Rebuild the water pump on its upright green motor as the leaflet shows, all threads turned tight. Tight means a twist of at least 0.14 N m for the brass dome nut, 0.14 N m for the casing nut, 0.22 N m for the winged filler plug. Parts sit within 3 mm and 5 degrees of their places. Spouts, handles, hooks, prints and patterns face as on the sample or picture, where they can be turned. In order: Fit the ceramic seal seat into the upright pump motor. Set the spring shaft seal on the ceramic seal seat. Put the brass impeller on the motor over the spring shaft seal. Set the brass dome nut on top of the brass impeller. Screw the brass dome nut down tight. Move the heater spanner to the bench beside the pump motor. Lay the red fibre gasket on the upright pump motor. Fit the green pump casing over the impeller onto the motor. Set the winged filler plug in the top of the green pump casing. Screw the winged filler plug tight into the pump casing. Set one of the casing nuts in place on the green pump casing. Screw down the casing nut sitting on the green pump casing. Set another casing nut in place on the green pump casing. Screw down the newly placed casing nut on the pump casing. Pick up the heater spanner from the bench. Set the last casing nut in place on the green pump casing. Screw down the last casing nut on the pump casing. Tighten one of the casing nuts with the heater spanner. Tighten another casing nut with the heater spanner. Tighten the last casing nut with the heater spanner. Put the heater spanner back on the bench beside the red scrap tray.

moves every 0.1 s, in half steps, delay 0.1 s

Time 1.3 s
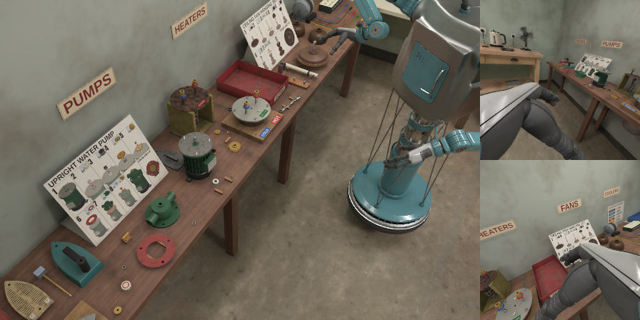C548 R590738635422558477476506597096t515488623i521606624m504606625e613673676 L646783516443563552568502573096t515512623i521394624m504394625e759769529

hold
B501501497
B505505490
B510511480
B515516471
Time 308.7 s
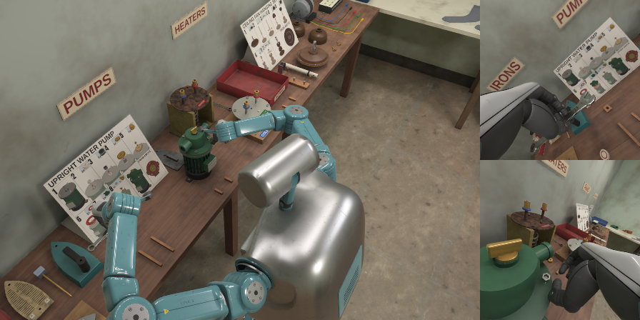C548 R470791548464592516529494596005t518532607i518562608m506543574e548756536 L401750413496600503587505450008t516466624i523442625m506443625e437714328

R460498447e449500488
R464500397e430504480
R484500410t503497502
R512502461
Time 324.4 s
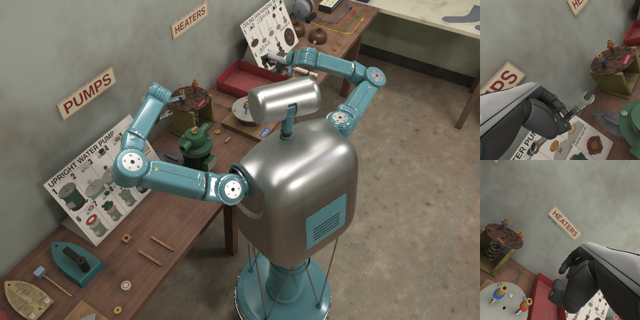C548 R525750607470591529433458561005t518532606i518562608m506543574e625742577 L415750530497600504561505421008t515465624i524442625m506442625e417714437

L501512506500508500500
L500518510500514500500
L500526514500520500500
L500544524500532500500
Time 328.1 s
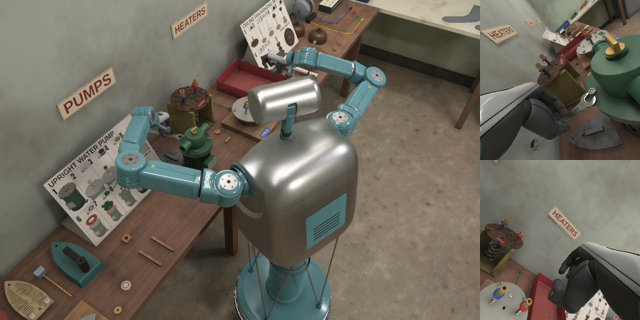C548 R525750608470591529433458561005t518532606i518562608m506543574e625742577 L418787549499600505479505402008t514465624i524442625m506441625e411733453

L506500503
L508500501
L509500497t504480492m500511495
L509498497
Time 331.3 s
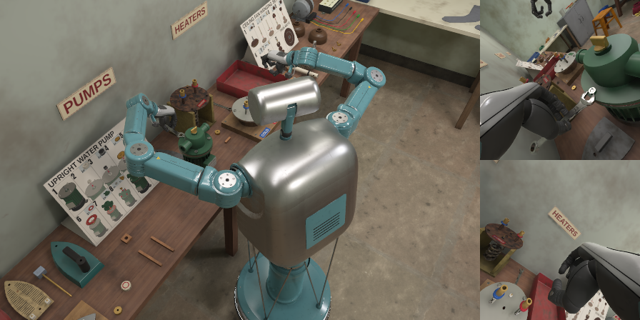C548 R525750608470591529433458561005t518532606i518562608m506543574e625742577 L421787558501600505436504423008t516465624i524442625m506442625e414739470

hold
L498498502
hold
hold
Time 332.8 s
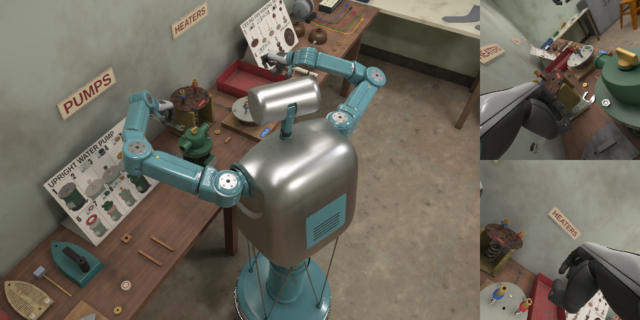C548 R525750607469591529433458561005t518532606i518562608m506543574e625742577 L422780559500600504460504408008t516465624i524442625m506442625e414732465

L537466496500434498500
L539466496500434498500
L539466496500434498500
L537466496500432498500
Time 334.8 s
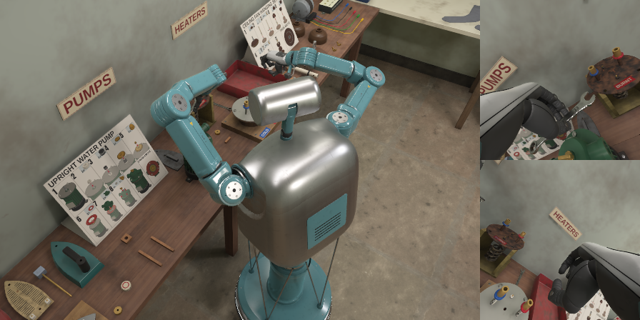C548 R523750607469591528432458560005t518532606i518562608m506543574e625742577 L447757553496600501594504466008t516465624i524442625m506442625e444693479

B472481553
B468477562
B466475566
B466475566
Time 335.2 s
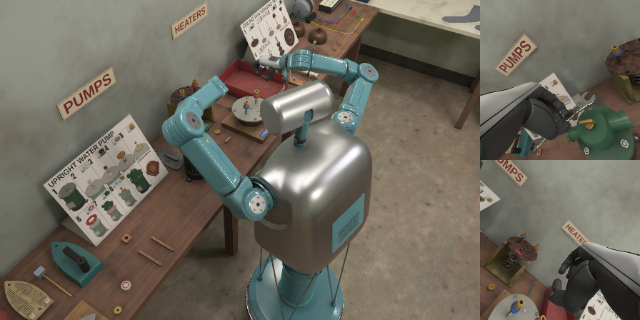C548 R514750595465591523423458548005t518532606i518562608m506543574e619742583 L448757529496600501598504482008t516465624i524442625m506442625e455693458

B468477561
B473480552
B479485540
B487491525
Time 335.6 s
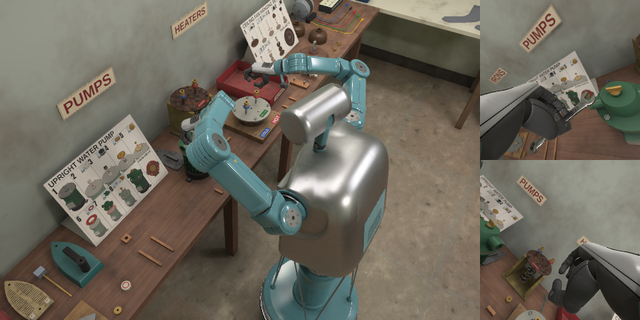C548 R506750582461591516416458533005t518532606i518562608m506543574e611742590 L454757506496600500600504499008t516465624i524442625m506442625e474693436

B496497510
hold
hold
hold
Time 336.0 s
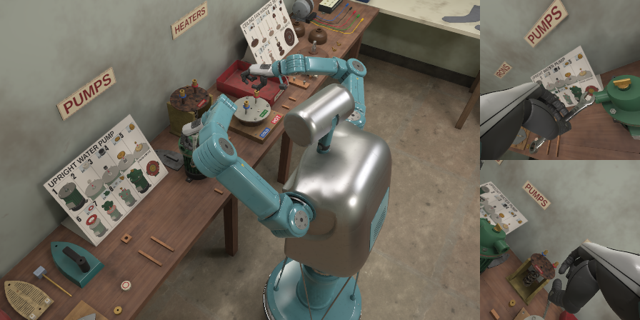C548 R504750581461591515415458531005t518532606i518562608m506543574e609742591 L454757502496600500600504503008t516465624i524442625m506442625e479693431

hold
hold
hold
L500508500
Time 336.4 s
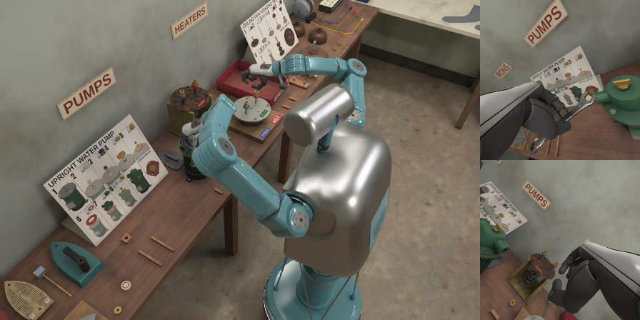C548 R505750580461591515415458531005t518532606i518562608m506543574e609742591 L454757502496600500600504503008t516465624i524442625m506442625e479693431

L502518500t501479492i497511496
L500530502
L500546502
L502574502
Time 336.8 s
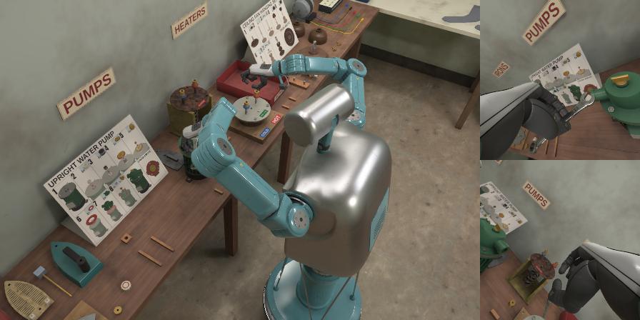C548 R505750580461591515415458531005t518532606i518562608m506543574e609742591 L454762503496600500600504503008t515465624i523442625m506442625e478695432

L501596504
L501596504500502500500e471548526
L500582502e472548520
L500552502
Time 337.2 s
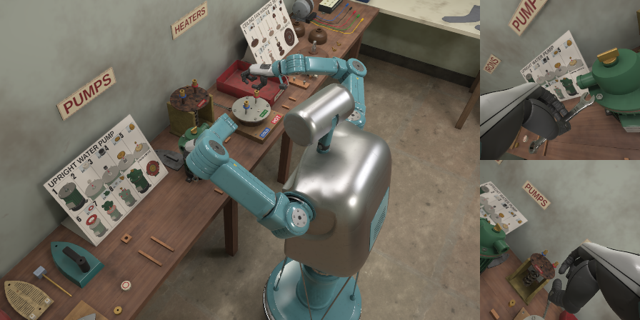C548 R505750581461591515415458531005t518532606i518562608m506543574e609741591 L454781503496600499600504502008t515465624i523442625m506442625e473702437

L502526502
L502508500
hold
hold
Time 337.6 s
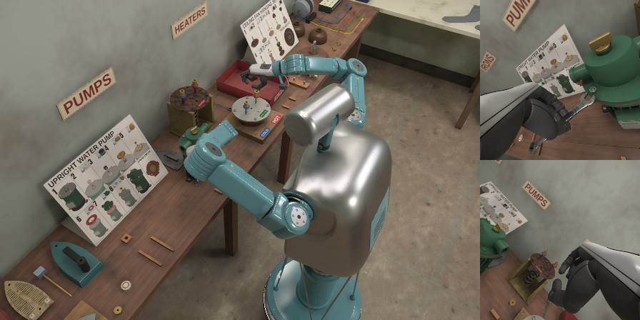C548 R505750580461591515415458531005t518532606i518562608m506543574e609741591 L455786503495600500600505502008t515465624i523442625m506442625e471707439

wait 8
L500500502
hold
hold
L500500500
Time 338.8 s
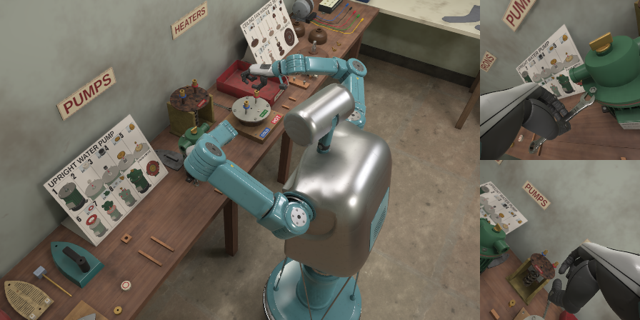C548 R505750580461591515415458531005t518532606i518562608m506543574e609741591 L454786504496600500600504502008t515465624i523442625m506442625e471707439

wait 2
L497502504500498500500
L497502508502496500500e493516505
L497504508502496500500e489520502
L495504503e490518500
L499502504t503479492m500510495e496508501
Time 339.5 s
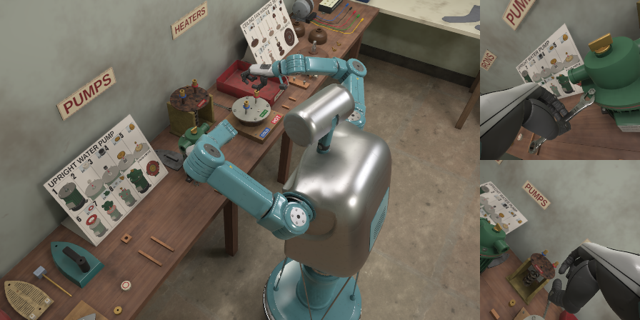C548 R505750581461591515415458531005t518532606i518562608m506543574e609742591 L454787505495600500600505504008t515465624i523442625m506442625e470710440

L503500505e499504504
L501500504
L496500501
L498500502
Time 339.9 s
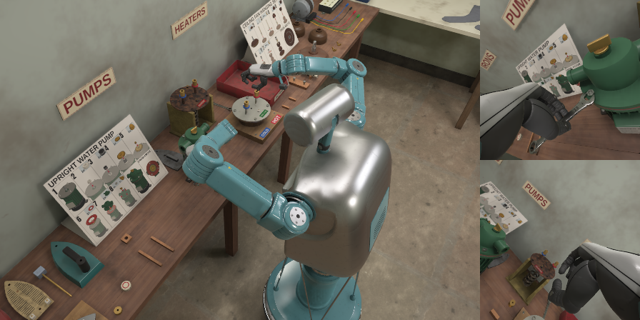C548 R505750580461591515415458531005t518532606i518562608m506543574e609742591 L454787506495600500600505504008t515465624i523442625m508442625e469711440

L502500502
L501500504
L497498504
L497498506
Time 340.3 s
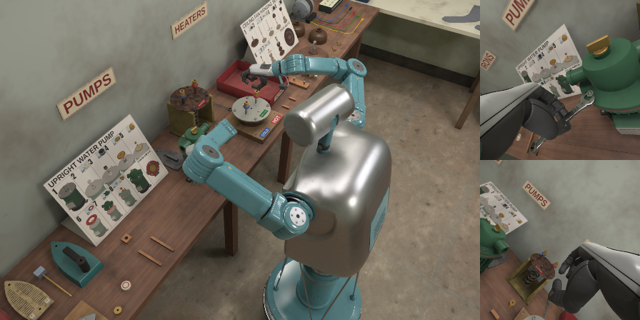C548 R505750580461591515415458531005t518532606i518562608m506543574e609742591 L454787506495600500600505504008t515465624i523442625m508442625e469711441

L497500508e494512501
L499500508e490520500
L497500506e490516496
L493500503500508500500
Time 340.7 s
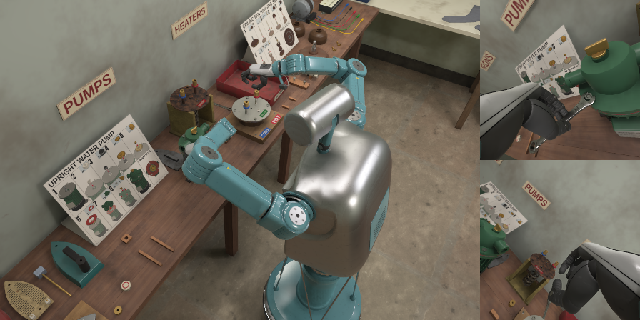C548 R505750580461591515415458531005t518532606i518562608m506543574e609741591 L453787508495600500600505504008t515465624i523442625m508442625e468713441

L489498502500516500500
L486500502500526500500
L480500501500534500500
L477500502500538500500
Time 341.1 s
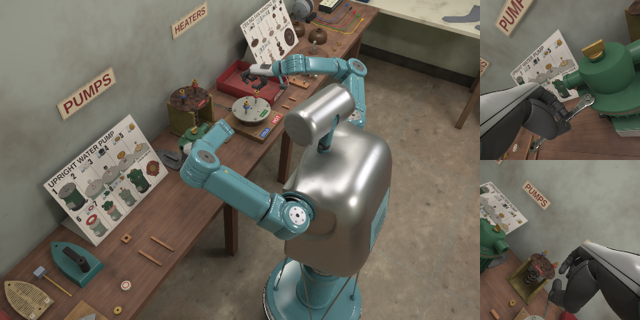C548 R505750580461591515415458531005t518532606i518562608m506543574e609741591 L451787508496600501600505493008t515466624i523442625m508442625e466715438

L477498504500540500500
L479500507500540500500
L479500507500538500500e491506468
L478498509500538500500e492506472
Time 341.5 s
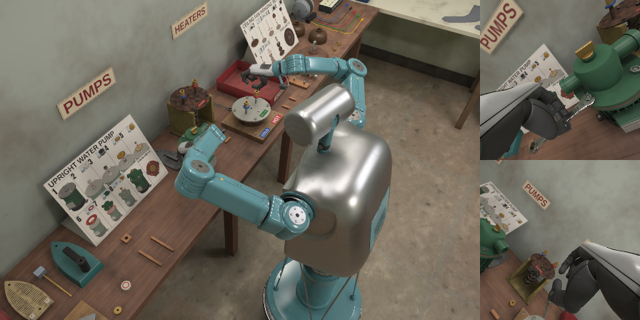C548 R505750580461591515415458531005t518532606i518562608m506543574e609741591 L446787509496600502593504464008t515466624i523442625m508443625e463717430

L478498511500538500500e493506470
L478500513502538500500
L480500513502536500500
L486498510500528500500
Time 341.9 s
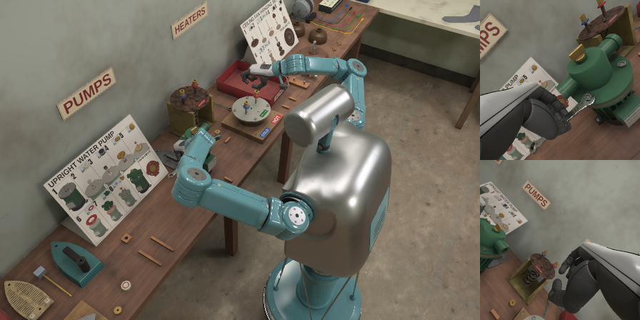C548 R505750580461591515415458531005t518532606i518562608m506543574e609742591 L442787511497600503580504440008t516466624i523443625m508443625e462718424

L491498507500518500500
L493500505500508500500
hold
Lt503478492i499509496
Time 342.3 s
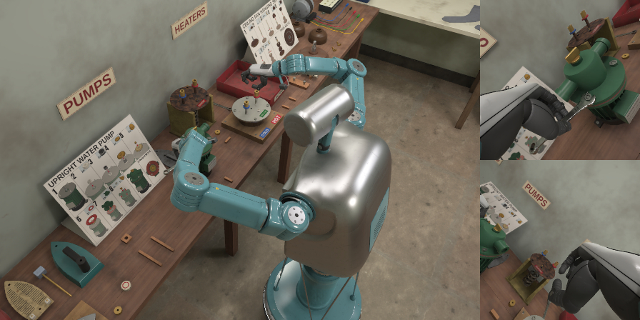C548 R505750580461591515415458531005t518532606i518562608m506543574e609742591 L440787513497600503569504428008t516466624i523443625m508443625e461720422

hold
hold
L503500496500492500500
L503500494500488500500
L501500494500490500500
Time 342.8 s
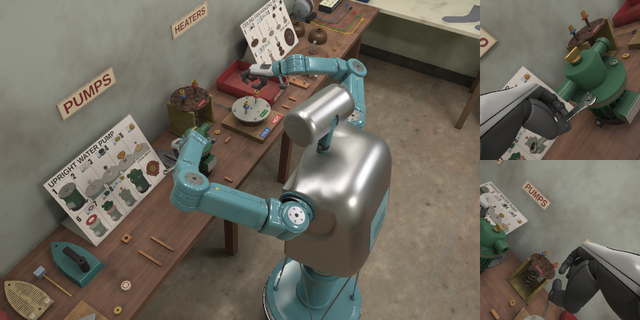C548 R505750580461591515415458531005t518532606i518562608m506543574e609742591 L440787512497600503571505429008t516466624i524443625m508443625e461720423

L499500492
L496500489
L494500487
L494498487
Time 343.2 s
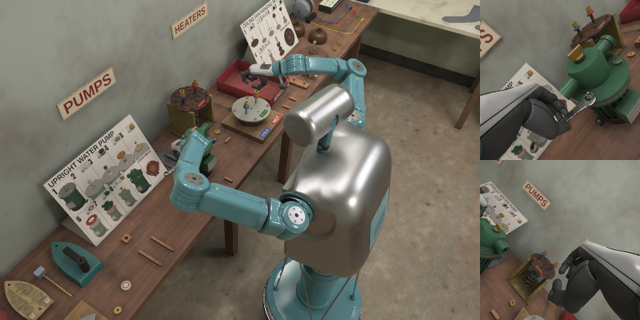C548 R505750580461591515415458531005t518532606i518562608m506543574e609742591 L440787511497600503574505432008t516466624i524442625m508442625e461720422

L494498485
L492496487
L494496489
L497496493
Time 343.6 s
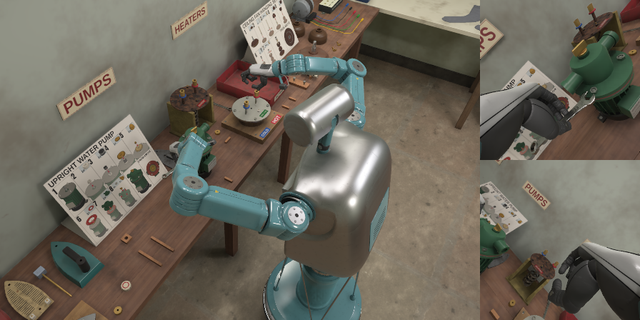C548 R505750580461591515415458531005t518532606i518562608m506543574e609742591 L439787508497600503573505432008t516465624i524442625m508443625e460720419

Le502494500
hold
hold
hold
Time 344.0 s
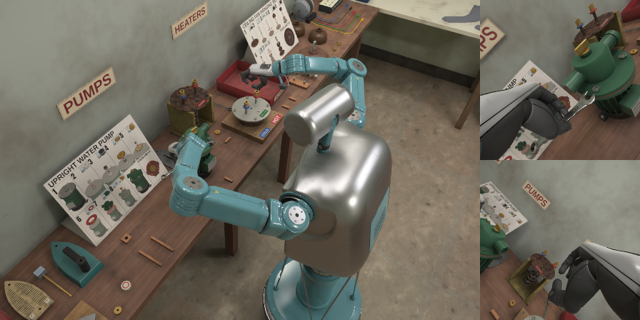C548 R505750580461591515415458531005t518532606i518562608m506543574e609741591 L438786507497600503574505432008t516465624i524442625m508443625e461719418

hold
hold
L499492496
L497484491
